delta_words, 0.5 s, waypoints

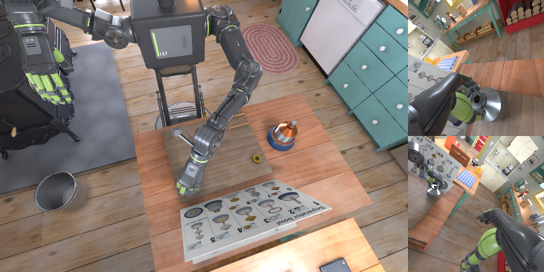R -390 445 387, 0 100 0, 19 0 -98, 96, tips 15 -12 123, 21 106 124, 4 106 125, -13 107 122, -28 104 102. L -48 721 171, 0 100 0, 49 0 87, 43, tips 15 -17 124, 24 -76 126, 6 -75 125, -10 -40 66, -21 -39 59. Base. Camera 827, 1 90 44, 100 -1 0

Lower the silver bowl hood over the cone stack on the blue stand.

R right 0 L right 0 close 21t501478495i499513498m500511497r500499498l500500498 B500500500
